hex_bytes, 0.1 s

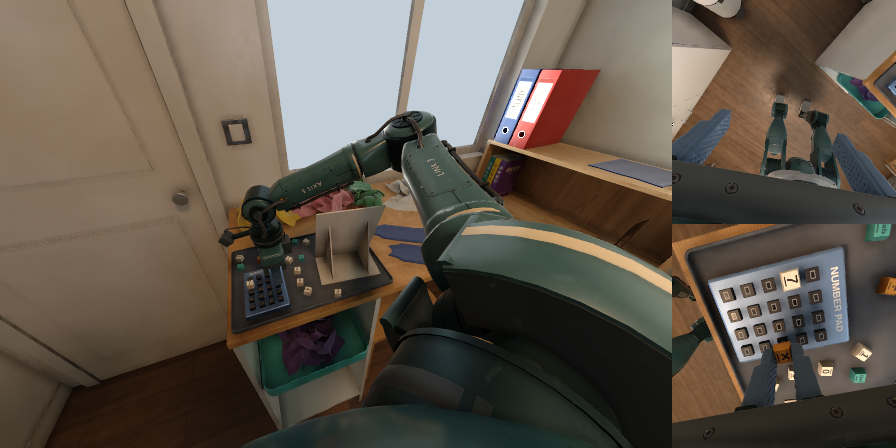R -147 435 376, 0 100 0, -36 0 93, 18. L -375 164 21, 0 100 0, 67 0 74, 110. Base. Head -48 36. Camera 499, 0 59 81, 100 0 0

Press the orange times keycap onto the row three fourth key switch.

800800800800800800DD8800800800800800800000800800800800800
